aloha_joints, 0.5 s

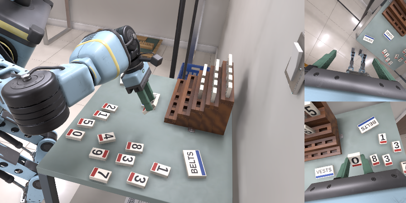R joints 146 60 -102 120 76 -89 -96, 524 -323 125, 42 -21 -88, -42 -91 2, 33. L joints 167 24 -94 73 -53 115 -125, 474 154 385, 0 0 -100, 0 -100 0, 110. Torso joints 331. Base. Camera 356 -959 594, 22 79 -58, 97 -21 8
[2.921, 0.427, -1.639, 1.268, -0.927, 2.010, -2.176, 1.00, 2.541, 1.054, -1.780, 2.101, 1.328, -1.560, -1.683, 0.30, 0.331, 0.000, 0.000, 0.000]

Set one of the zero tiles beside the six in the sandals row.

[2.921, 0.427, -1.638, 1.268, -0.927, 2.011, -2.175, 1.00, 2.440, 0.752, -1.897, 1.862, 0.702, -1.435, -1.455, 0.00, 0.331, 0.000, 0.000, 0.000]
